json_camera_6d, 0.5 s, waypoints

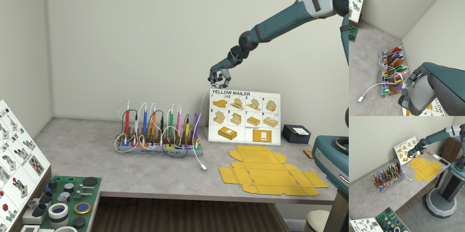R 187 -118 1239, 0 92 39, -74 -26 62, 3, tips 18 33 107, 18 57 108, 7 45 63. Base. Camera 707, 10 -93 -37
{"arm": {"position": [0.187, -0.118, 1.239], "rotation": [-0.668, 0.290, -0.685, -0.744, -0.259, 0.616], "gripper": 0.003, "thumb": [0.018, 0.033, 0.107], "index": [0.018, 0.057, 0.108], "middle": [0.007, 0.045, 0.063]}, "base": [0.000, 0.000, 0.000]}

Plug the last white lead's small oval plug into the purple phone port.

{"arm": {"position": [0.130, -0.045, 1.279], "rotation": [-0.792, 0.049, -0.609, -0.580, -0.372, 0.725], "gripper": 0.000, "thumb": [0.019, 0.049, 0.098], "index": [0.022, 0.040, 0.097], "middle": [0.007, 0.045, 0.064]}, "base": [0.000, 0.000, 0.000]}
